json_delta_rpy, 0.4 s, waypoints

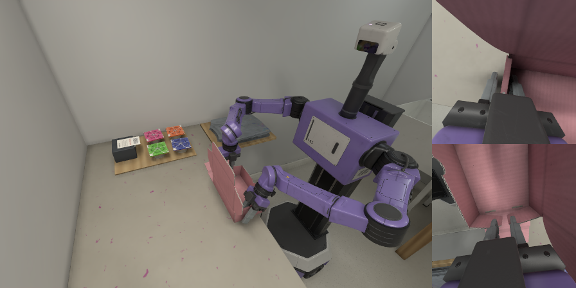R 526 -142 895, 0 0 -100, 100 0 0, 27. L 564 91 843, 58 11 -81, 1 -99 -14, 30. Base. Camera 864 459 1562, -33 -72 -61, -92 39 3

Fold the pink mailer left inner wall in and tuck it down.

{"right": {"position": {"x": 2.5, "y": 0.0, "z": -1.7}, "rotation": {"roll": 0.0, "pitch": 0.2, "yaw": 0.0}}, "left": {"position": {"x": 1.8, "y": -0.9, "z": 1.7}, "rotation": {"roll": 0.8, "pitch": -2.0, "yaw": 0.0}}, "base": {"forward": -0.1, "left": 0.0, "turn_left": 0.0}}
